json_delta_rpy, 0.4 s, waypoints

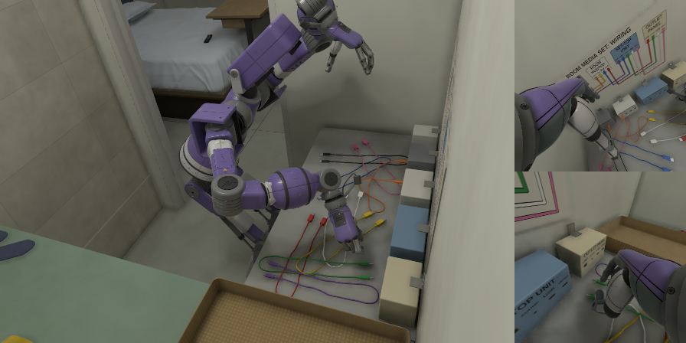R 590 -372 77, 41 13 -90, 25 -97 -3, 9, tips 17 30 106, 18 64 108, 6 43 75, -10 40 66. L 482 -55 482, 0 0 -100, -100 0 0, 96, tips 15 12 123, 21 -106 124, 4 -106 125, -13 -107 122. Base. Camera 724 -1151 1015, -38 69 -62, 91 38 -15

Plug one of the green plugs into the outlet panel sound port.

{"right": {"position": {"x": -2.0, "y": -44.0, "z": -49.1}, "rotation": {"roll": -2.6, "pitch": 4.7, "yaw": -2.4}, "thumb": {"thumb_x": 0.0, "thumb_y": 0.1, "thumb_z": 0.4}, "middle": {"middle_x": 0.0, "middle_y": 0.2, "middle_z": 0.4}, "ring": {"ring_x": 0.0, "ring_y": 0.1, "ring_z": -0.3}}, "left": {"position": {"x": -0.1, "y": 0.0, "z": 0.1}}}
